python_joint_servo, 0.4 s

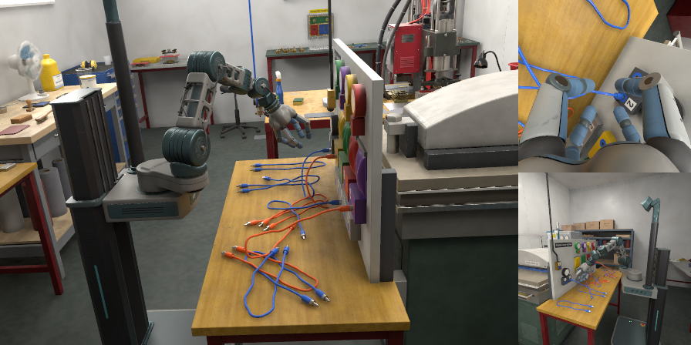R joints 37 -103 28 95 32 31 55, 541 284 973, 55 12 -82, 82 -25 52, 51, tips 0 -34 158, 35 0 157, 0 35 157, -34 0 158. Torso joints 580. Base. Camera 522 -1462 1522, -8 93 -36, 100 6 -7
arm.servo_j([0.647, -1.791, 0.486, 1.655, 0.556, 0.534, 0.956])
arm.gripper.move(0.051)
arm.move_thumb(0.000, -0.034, 0.158)
arm.move_index(0.035, 0.000, 0.157)
arm.move_middle(0.000, 0.035, 0.157)
arm.move_ring(-0.034, 0.000, 0.158)
torso.move(0.580)
base.move(0.000, 0.000, 0.000)

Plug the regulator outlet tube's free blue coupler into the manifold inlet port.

arm.servo_j([0.656, -1.624, 0.453, 1.620, 0.166, 0.694, 0.590])
arm.gripper.move(0.050)
arm.move_index(0.034, 0.000, 0.157)
